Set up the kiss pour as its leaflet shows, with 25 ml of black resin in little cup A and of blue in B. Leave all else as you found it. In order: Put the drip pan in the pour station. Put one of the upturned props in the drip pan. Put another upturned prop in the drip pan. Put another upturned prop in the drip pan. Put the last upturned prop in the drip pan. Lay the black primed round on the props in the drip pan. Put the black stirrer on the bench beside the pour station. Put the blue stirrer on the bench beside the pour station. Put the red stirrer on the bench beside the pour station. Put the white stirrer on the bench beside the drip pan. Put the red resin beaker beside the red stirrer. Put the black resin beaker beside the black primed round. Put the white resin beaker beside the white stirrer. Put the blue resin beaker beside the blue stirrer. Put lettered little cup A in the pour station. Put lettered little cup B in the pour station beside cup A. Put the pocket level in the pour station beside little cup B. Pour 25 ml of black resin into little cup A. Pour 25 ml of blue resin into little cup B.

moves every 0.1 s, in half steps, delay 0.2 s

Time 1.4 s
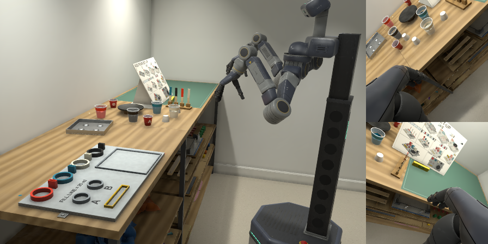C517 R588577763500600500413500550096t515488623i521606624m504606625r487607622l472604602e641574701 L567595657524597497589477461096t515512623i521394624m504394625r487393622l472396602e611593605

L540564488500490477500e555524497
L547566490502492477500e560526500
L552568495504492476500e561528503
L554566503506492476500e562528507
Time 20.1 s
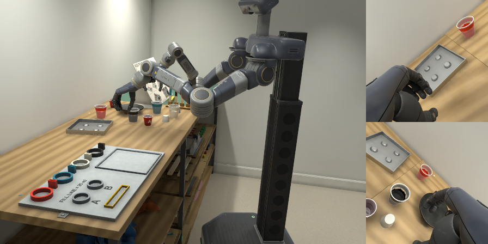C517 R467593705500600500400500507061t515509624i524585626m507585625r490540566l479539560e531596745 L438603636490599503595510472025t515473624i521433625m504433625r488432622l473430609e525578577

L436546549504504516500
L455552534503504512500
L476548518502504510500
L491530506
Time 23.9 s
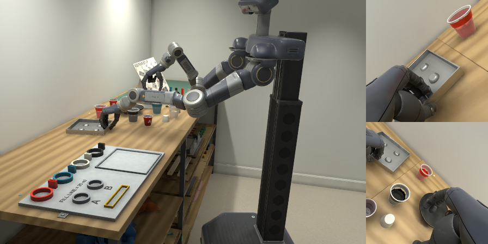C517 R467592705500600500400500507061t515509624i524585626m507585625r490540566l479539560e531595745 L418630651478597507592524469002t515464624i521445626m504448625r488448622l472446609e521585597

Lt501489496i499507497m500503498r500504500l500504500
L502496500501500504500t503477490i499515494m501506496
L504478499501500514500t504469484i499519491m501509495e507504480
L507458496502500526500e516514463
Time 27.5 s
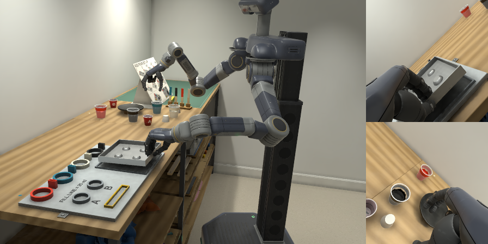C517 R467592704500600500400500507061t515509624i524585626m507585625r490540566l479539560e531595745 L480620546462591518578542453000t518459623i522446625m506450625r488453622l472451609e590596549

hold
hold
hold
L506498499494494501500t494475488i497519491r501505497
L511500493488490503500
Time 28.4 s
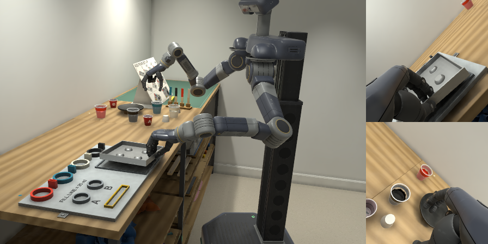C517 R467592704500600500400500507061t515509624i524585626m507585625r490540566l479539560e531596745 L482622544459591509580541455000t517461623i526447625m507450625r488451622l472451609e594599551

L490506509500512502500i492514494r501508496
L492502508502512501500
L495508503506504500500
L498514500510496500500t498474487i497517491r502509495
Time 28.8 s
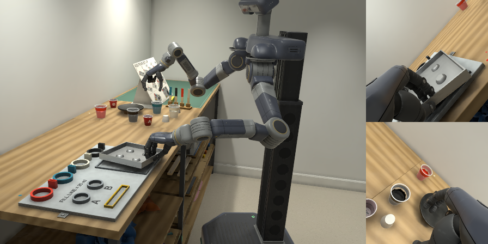C517 R467592704500600500400500507061t515509624i524585626m507585625r490540566l479539560e531595745 L480624545460591512576541449000t515461623i522447625m507449625r487451622l472451609e590598550

L502510500508496500500
hold
hold
hold
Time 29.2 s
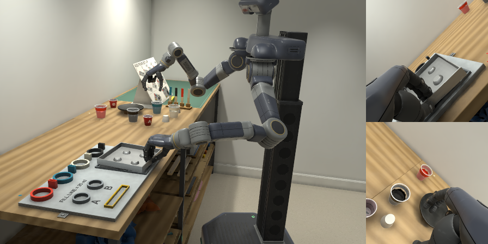C517 R467592704500600500400500507061t515509624i524585626m507585625r490540566l479539560e531595745 L480626545460590516577543453000t514460623i522447625m507449625r487452622l472451609e589599551

L502496501
L502490501
L502482501500498500500e504490493
L505480503500496502500
L507484502500492502500t499474488m498510494r503508496
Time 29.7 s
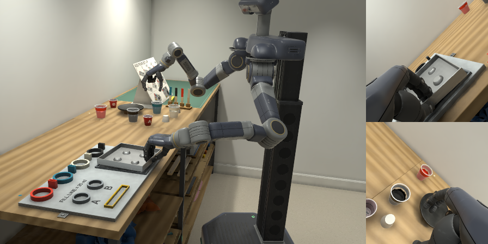C517 R467593704500600500400500507061t515509624i524585626m507585625r490540566l479539560e531596745 L479625545460590516577543453000t514461623i522447625m507450625r487452622l472451609e589599551

L509490504500490500500
L509492504500490500500
L509492502500490502500i497518492m502508495r500506496
hold
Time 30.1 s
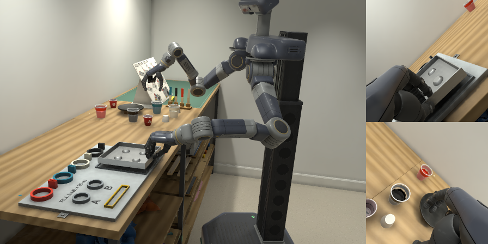C517 R467592704500600500400500507061t515509624i524585626m507585625r490540566l479539560e531595745 L481623545460590514580542458000t515461623i522447625m502450625r489452622l472451609e592599550

hold
hold
L503496503497494497500t500473488i495516492m501509495r503509495
L503494503495490495500
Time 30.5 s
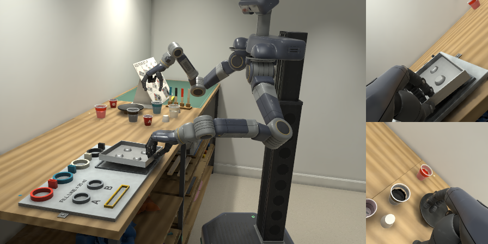C517 R467592704500600500400500507061t515509624i524585626m507585625r490540566l479539560e531595745 L481622545459590513581543460000t515461623i525448625m504450625r487451622l472451609e594599551

L503498503495492497500
L503506503498498499500i502520490r500504498
L501508504t499475488i503522490r499498501
L500506502
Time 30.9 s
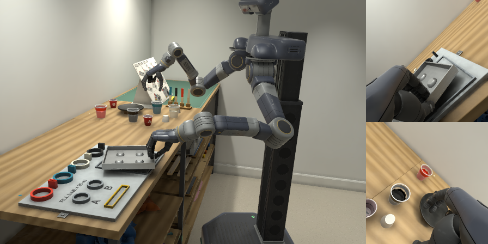C517 R467592704500600500400500507061t515509624i524585626m507585625r490540566l479539560e531595745 L481622545461592508585539464000t515459623i516445625m504451624r489456619l472451609e595599551

L500500502500502500500r500502499
Li499520490m501509494r501506497
L499496504498504500500
L499496504500506500500
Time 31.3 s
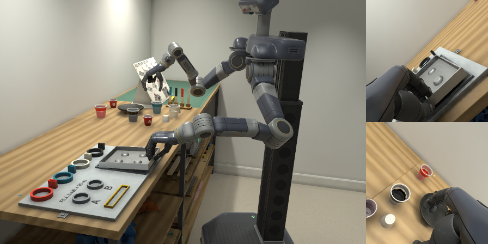C517 R467592704500600500400500507061t515509624i524585626m507585625r490540566l479539560e531595745 L481624545462592508584538463000t516460623i521446625m504450625r487452621l472451609e594599551

L499496502500508502500
L499498502500506502500
L499496502500504502500
L502496501
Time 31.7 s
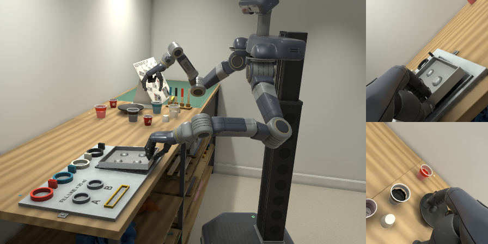C517 R467592704500600500400500507061t515509624i524585626m507585625r490540566l479539560e531595745 L481624546462592510583538459000t515460623i520446625m504450625r488453621l472451609e593598550

hold
hold
L502498501500502500500
L502498501498506500500e494490491
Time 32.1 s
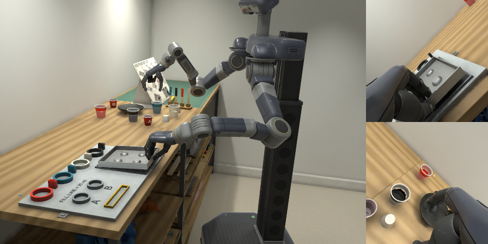C517 R467592704500600500400500507061t515509624i524585626m507585625r490540566l479539560e531595745 L481624546462592511582538458000t515460623i520446625m504450625r488453621l472451609e592598550

L502498501498508500500
L502498501498510500500
L502496501500510502500
L502496501500508502500t497475488r501504498
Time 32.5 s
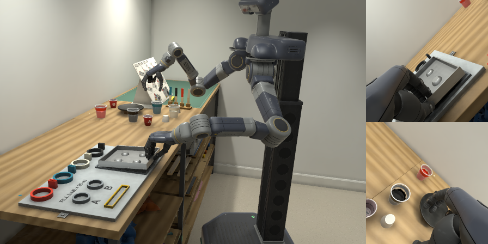C517 R467592704500600500400500507061t515509624i524585626m507585625r490540566l479539560e531596745 L481624546464592511580537454000t515460623i520446625m504450625r488453621l472451609e591597549

hold
hold
L500500500502500500500
L498502500506500499500
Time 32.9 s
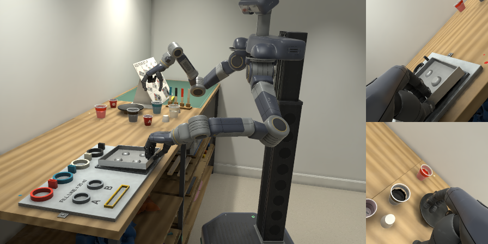C517 R467592704500600500400500507061t515509624i524585626m507585625r490540566l479539560e531595745 L481624546464592513578538450000t515460623i520446625m504450625r488453621l472451609e590596549

L498504500506500499500
L499504502504500501500
L499504504
L501502504501500504500
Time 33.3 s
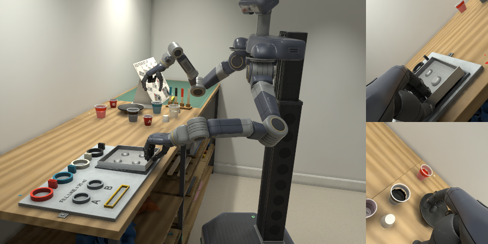C517 R467592704500600500400500507061t515509624i524585626m507585625r490540566l479539560e531595745 L480625546465592517579539452000t515460623i520446625m504450625r488453621l472451609e588596549

L502502501
L502502501
L502502501
hold
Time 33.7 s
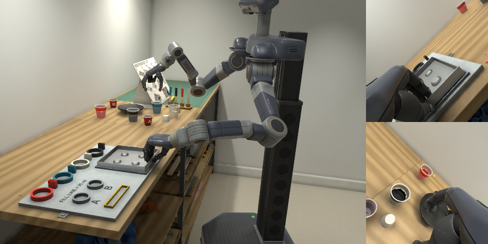C517 R467592704500600500400500507061t515509624i524585626m507585625r490540566l479539560e531595745 L480626546464592517578540452000t515460623i520446625m504450625r488453621l472451609e588597549

hold
R495518489500512500500 Lt498487495i500511495m501505497r500501499
R490534478500524500500 Lt501500500i500501500m500501500r500501500
R489538474500530500500 Lt500502500i500499500m500499500r500499500l500498500
R490532476500532500500 L503496503t500503500i500498500m500498500r500498500l500497500
R490532476500534500500 L503468505500498498500t499504500i500497499m500497499r500497499l500495500
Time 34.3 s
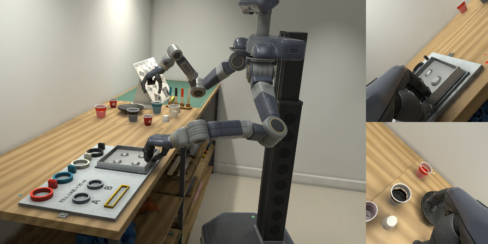C517 R466596702500600500401500516061t515509624i524585626m507585625r490540566l479539560e530597742 L480626546464592517578540452000t515460623i519445626m504449625r487452621l472451609e588597549

R492532477500534502500 L505436513499496496500t499509500i500493499m500492500r500487500l500489500e507470480
R493536481500534502500 L510420541496494493500t499511501i501491500m500488500l500484500e514460474
R494542483500532500500 L515424570495494487500t500507501i501493500r501492500l500488500
R495550489500528500500 L518434588494492485500i501497500r500492501l500493500
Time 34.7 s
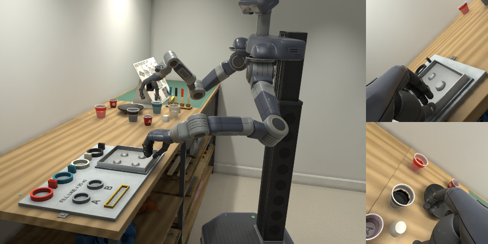C517 R463604696500600500409500541061t515509624i524585626m507585625r490540566l479539560e528598735 L480620547465592516579539453006t515464623i520441625m504445625r487448620l472445609e589594547

R499550494500522500500 L520446598494492485500
R500532498500512500500 L521456602496492484500m500499500e492454477
L522462606496492484500e480448476
L523466608497494486500e466452480
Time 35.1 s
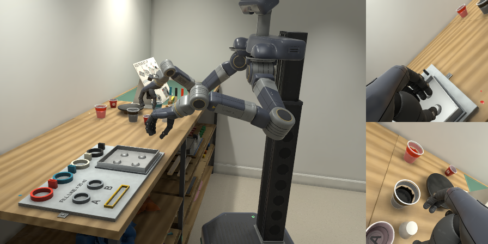C517 R462614693500600500419500559061t515509624i524585626m507585625r490540566l479539560e529601729 L484605564474596510585528456021t515471624i521435625m504435625r488436621l472433609e592586542

L523468608497494486500e451456483
L523472608497494486500e437454487
L523476608497494488500e424454494
L523480610497492488500e412458501
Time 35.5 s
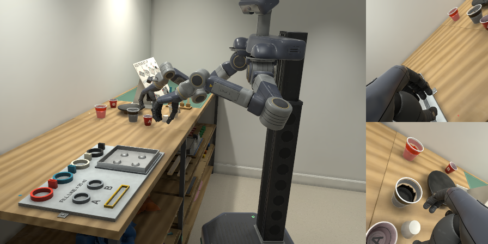C517 R462616693500600500420500560061t515509624i524585626m507585625r490540566l479539560e529602729 L489598587484599505590517459022t515471624i521435625m504435625r487434622l472433609e586575538

L523480610497492488500e396454514
L523484610497494488500e390454523
L523488608498496490500e388458538
L519490594498496492500e398468546
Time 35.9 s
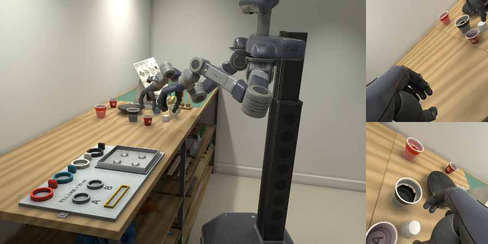C517 R462615693500600500420500560061t515509624i524585626m507585625r490540566l479539560e529601729 L495593613494600501593506464022t515471624i521435625m504435625r487434622l472433609e560562540

L516494574499496494500e420476545
L510498541e459486525
hold
hold
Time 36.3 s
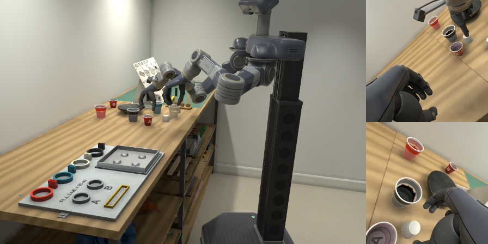C517 R462615693500600500420500560061t515509624i524585626m507585625r490540566l479539560e529601729 L498592631499600499594500467022t515471624i521435625m504435625r487434622l472433609e544556548

hold
L502498501
hold
hold
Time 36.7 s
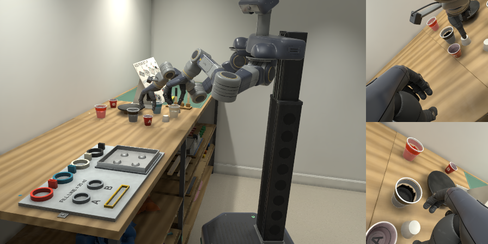C517 R462616693500600500420500560061t515509624i524585626m507585625r490540566l479539560e529601729 L498592632499600500594501467022t515471624i521435625m504435625r487434622l472433609e544556548

R502500501
hold
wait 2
R502516501t500505500i500496500m500495500
R502534501
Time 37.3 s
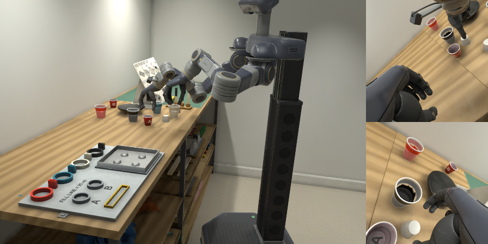C517 R462616693500600500420500560061t515509624i524585626m507585625r490540566l479539560e529602729 L499592632499600500594500467022t515471624i521435625m504435625r487434622l472433609e544556548

R502540501t500505500i500496500m500495500e512512505
R500536502t500504500i500495500m500495500
R502534501t500504500i500495500m500495500
R502530500t500504500i500495500m500495500
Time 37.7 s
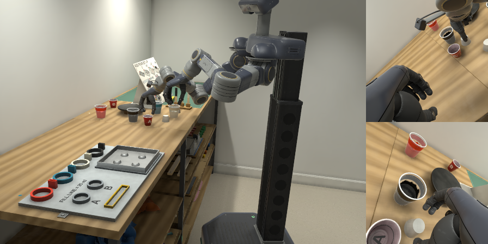C517 R462623693500600500420500560052t515514624i524581626m507580625r490540566l479539560e532604730 L499592632499600500594500467022t515471624i521435625m504435625r487434622l472433609e544557548

R502518500t500504500i500494500m500495500
R502506501t500504500i500494500m500495500
Rt500504500i500494500m500495500
Rt500504500i500494500m500495500
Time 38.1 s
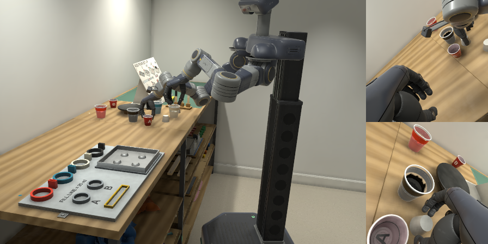C517 R462628693500600500420500560042t515518624i524575626m507574625r490540566l479539560e534606730 L499592632499600500594500467022t515471624i521435625m504435625r487434622l472433609e544557548

Rt500504500i500494500m500495500
Rt500504500i500494500m500495500
Rt500504500i500494500m500495500
Rt500499500i500499500m500494500
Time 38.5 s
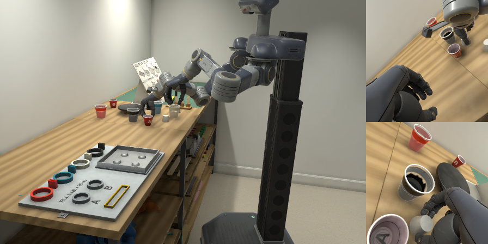C517 R462628693500600500420500560031t515522624i524567626m507568625r490540566l479539560e534606730 L499592632499600500594500467022t515471624i521435625m504435625r487434622l472433609e544557548

Rt500504499i500497499m500499499
Rt500509498i499496498m499498498r500500499l500500498 Lt500505501i501494502m500497501r500501499
Rt501515497i499494498m499497498r500500497 Lt499517503i501483503m500487503r501512493l502505498
Rl501500497 Lt500530501i502470501m501473502r502523476l505520488
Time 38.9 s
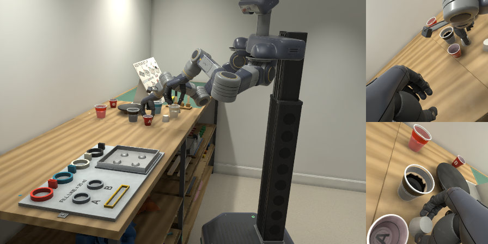C517 R462628693500600500420500560029t515521625i524565626m507564626r490540566l479539560e534606730 L499592632499600500594500467022t515471624i521435625m504435625r487434622l472433609e544557548

Rm500495499r500500497 Lt500535498i502469498m502471501r502525455l508529468
Ri499493498m500495498r500500497l501500498 Lt501526496m502471497r502515456l505522458
Rt501511498l500500498 Li501487497l502508463
Rr500500497l500500498 Lm501490498r500497490l500500481
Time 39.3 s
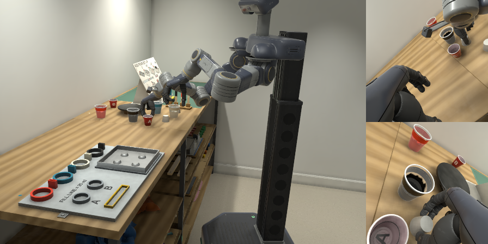C517 R462628693500600500420500560026t515524624i524565625m506565625r490540562l479540557e534606730 L499592632499600500594500467083t515503625i523402626m505407628r490461587l479458589e544557548

Lr500499496l500500495
Rr500501497l500501498 Lr500500498l500500498
R502492501 Lt500489501i500505501m500506500r500500497
R503470503500496500500 L500502502t500482501i500512501m500512500
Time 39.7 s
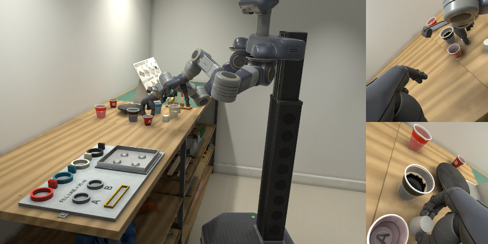C517 R462628693500600500420500560026t515523624i524564625m506565625r490540560l479540554e534606730 L499592632499600500594500467096t515512623i523394624m506394625r490460569l479461561e544557548

R508444508500492500500t501512497r500501498l500501498 L500506508t499483501i500513501m500512500
R518422524500482500500 L495512530500498500500t499492500i500512500m500512500
R529412542500474500500e496482542 L491516556t500494500i500511500m500512500
R539416558500470500500r499501499e507484554 L487520580500498500500t500489500i500504500m500504500r500500499l500500499
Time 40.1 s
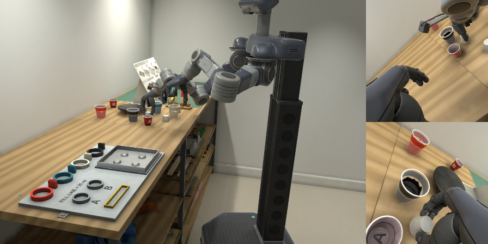C517 R463620694500600500417500556026t515523624i524564625m506565625r490541557l478541552e532604732 L498593633499600500594501467075t515495624i523406625m506405625r490460566l479461560e541557550

R546426569500468500500e518490557 L482522595500496502500t500497500i500502500m500503500
R552434576500466500500 L482522601500496502500t500494500i500503500m500503500
R557442579500466498500 L483520599500496500500t501486499i500509500m500510499r500500498l500499498e436502598
R557450581500468498500 L483520597500494500500t500502500i500502500m500503500r500500501l500500501e445498602
